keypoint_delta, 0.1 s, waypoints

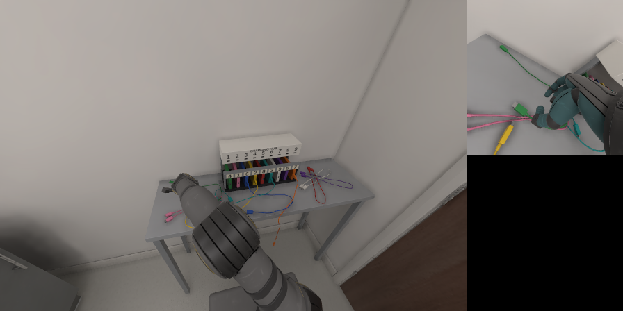R -188 571 474, -14 99 2, 16 1 99, 13, tips 15 21 90, 14 57 92, 5 36 62. Base. Camera 1504, 0 59 81, 100 0 0

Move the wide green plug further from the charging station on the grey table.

R495515497498500511502500501t500499500i501501500m500500500 B500500500
